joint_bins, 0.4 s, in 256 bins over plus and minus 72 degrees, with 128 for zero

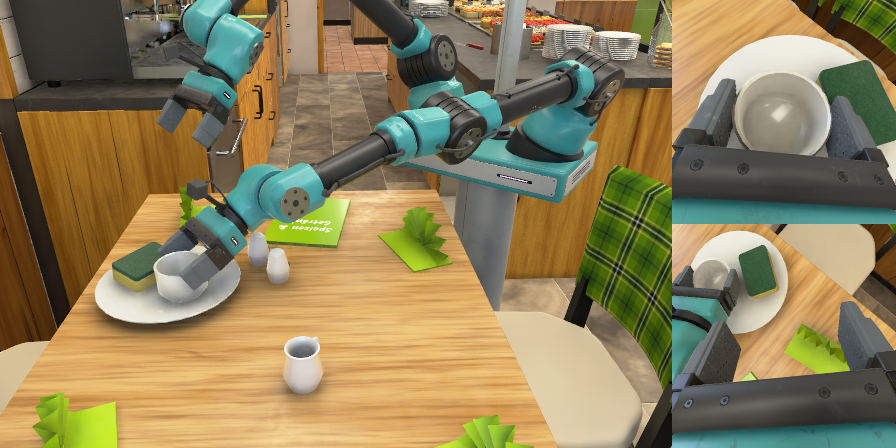R joints 3 42 76 129 -21 32, 818 -262 1006, 71 -7 -70, -5 -100 6, 94. L joints -13 93 16 150 -15 11, 963 -127 841, 85 -24 -46, -28 -96 0, 81. Camera 1418 538 1305, -71 -54 -45, -60 80 -1

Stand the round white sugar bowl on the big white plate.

128 128 128 128 128 128 253 128 128 128 128 128 128 255
